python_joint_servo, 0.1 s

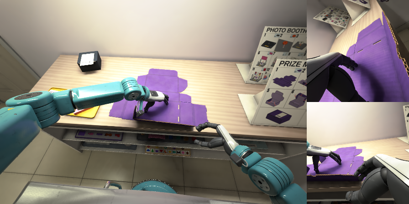R joints -24 37 -8 137 25 -35 63, 351 -159 78, 20 74 -64, 97 -26 0, 41, tips 15 19 125, 22 75 126, 4 75 125. L joints 65 26 -83 87 53 -42 4, 515 19 15, 9 1 -100, -49 87 -4, 96, tips 15 14 122, 21 -106 124, 5 -107 126. Torso joints 279. Base. Head 5 54. Camera 148 6 564, 58 5 -81, 8 -100 0
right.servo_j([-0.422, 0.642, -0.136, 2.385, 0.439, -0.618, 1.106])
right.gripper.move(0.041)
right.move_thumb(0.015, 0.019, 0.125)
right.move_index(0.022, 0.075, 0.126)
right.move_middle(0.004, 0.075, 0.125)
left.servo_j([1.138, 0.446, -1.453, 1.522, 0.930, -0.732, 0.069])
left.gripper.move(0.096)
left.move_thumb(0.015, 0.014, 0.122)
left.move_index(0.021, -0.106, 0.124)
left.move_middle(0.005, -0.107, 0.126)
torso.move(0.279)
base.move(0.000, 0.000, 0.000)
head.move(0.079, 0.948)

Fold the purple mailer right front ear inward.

right.servo_j([-0.411, 0.644, -0.138, 2.384, 0.443, -0.627, 1.108])
right.gripper.move(0.042)
right.move_index(0.021, 0.074, 0.125)
right.move_middle(0.004, 0.074, 0.126)
left.servo_j([1.109, 0.442, -1.463, 1.482, 0.928, -0.684, 0.047])
left.gripper.move(0.090)
left.move_thumb(0.017, 0.007, 0.123)
left.move_middle(0.004, -0.109, 0.126)
torso.move(0.278)
head.move(0.078, 0.949)
